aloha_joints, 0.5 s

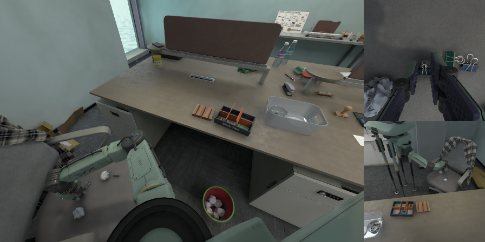R joints 1 71 -105 85 66 -64 -152, 620 420 548, 9 19 -98, 90 -43 0, 17. Torso joints 604. Base. Camera 231 -29 1334, 65 -25 -72, -36 -93 0
[0.009, 1.241, -1.834, 1.490, 1.151, -1.109, -2.661, 0.14, 0.604, 0.000, 0.000, 0.000]

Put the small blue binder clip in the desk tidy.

[0.204, 1.349, -1.827, 1.785, 1.109, -1.217, -2.441, 0.00, 0.604, 0.000, 0.000, 0.000]
